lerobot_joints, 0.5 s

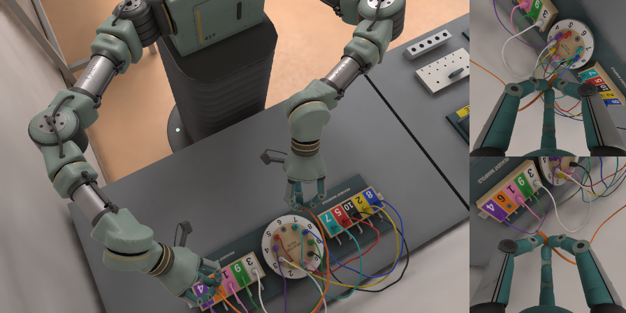R joints 107 49 -104 65 134 -63 -2, 701 -342 1073, 54 39 -75, 68 33 66, 7, tips 0 -16 146, 9 2 143, -8 2 144. L joints 110 9 -103 85 94 -69 85, 643 -74 1075, 59 -25 -77, -73 23 -64, 7, tips 0 17 147, 9 -1 143, -8 -1 143. Torso joints 344. Base. Camera 716 -299 1868, -30 17 -94, 48 88 0
{"right_j1.pos": 106.5, "right_j2.pos": 49.2, "right_j3.pos": -104.4, "right_j4.pos": 65.4, "right_j5.pos": 134.1, "right_j6.pos": -63.4, "right_j7.pos": -1.5, "right_grip.pos": 5, "right_thumb_x.pos": 0.0, "right_thumb_y.pos": -16.3, "right_thumb_z.pos": 146.4, "right_index_x.pos": 8.8, "right_index_y.pos": 2.0, "right_index_z.pos": 143.4, "right_middle_x.pos": -8.4, "right_middle_y.pos": 2.0, "right_middle_z.pos": 143.5, "left_j1.pos": 109.7, "left_j2.pos": 8.7, "left_j3.pos": -103.0, "left_j4.pos": 84.7, "left_j5.pos": 94.4, "left_j6.pos": -69.1, "left_j7.pos": 84.7, "left_grip.pos": 5, "left_thumb_x.pos": 0.0, "left_thumb_y.pos": 16.7, "left_thumb_z.pos": 146.7, "left_index_x.pos": 9.2, "left_index_y.pos": -1.4, "left_index_z.pos": 143.0, "left_middle_x.pos": -8.1, "left_middle_y.pos": -1.4, "left_middle_z.pos": 142.7, "t1.pos": 343.8, "forward.pos": 0.0, "left.pos": 0.0, "turn_left.pos": 0.0}

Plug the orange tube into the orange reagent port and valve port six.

{"right_j1.pos": 90.4, "right_j2.pos": 51.5, "right_j3.pos": -102.0, "right_j4.pos": 67.3, "right_j5.pos": 126.0, "right_j6.pos": -38.9, "right_j7.pos": -18.3, "right_grip.pos": 0, "right_thumb_x.pos": 0.0, "right_thumb_y.pos": -15.3, "right_thumb_z.pos": 146.4, "right_index_x.pos": -3.3, "right_index_y.pos": -0.7, "right_index_z.pos": 136.4, "right_middle_x.pos": 3.7, "right_middle_y.pos": -0.6, "right_middle_z.pos": 136.5, "left_j1.pos": 95.6, "left_j2.pos": 4.4, "left_j3.pos": -108.5, "left_j4.pos": 84.7, "left_j5.pos": 64.2, "left_j6.pos": -64.6, "left_j7.pos": 99.6, "left_grip.pos": 0, "left_thumb_x.pos": 0.0, "left_thumb_y.pos": 14.2, "left_thumb_z.pos": 145.9, "left_index_x.pos": -4.4, "left_index_y.pos": 2.1, "left_index_z.pos": 134.7, "left_middle_x.pos": 5.4, "left_middle_y.pos": 2.1, "left_middle_z.pos": 134.3, "t1.pos": 342.7, "forward.pos": 0.0, "left.pos": 0.0, "turn_left.pos": 0.0}
